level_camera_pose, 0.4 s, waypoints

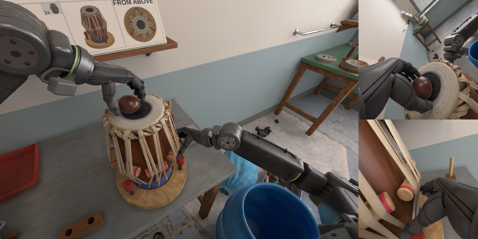R -21 444 337, -76 57 -31, -37 0 93, 81, tips 13 -10 103, 18 90 104, 3 90 105, -10 90 102, -24 88 86. L -119 219 291, 10 99 10, -71 14 -69, 56, tips 13 -5 105, 17 -73 105, 3 -74 106, -10 -73 102, -23 -75 92. Base. Head -14 43. Camera 1292, 0 68 73, 100 0 0
R495611334424557469463500593081t500500500i500500500m500500500r500500500l500500500 L470555323510599510429514431056t500500500i500500500m500500500r500500500l500500500 B500500500 E500500

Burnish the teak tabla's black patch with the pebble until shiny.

Rm500499500l501499500 L470555323510599510429514431050t500495500i500505500m500505500r500505500l500505500
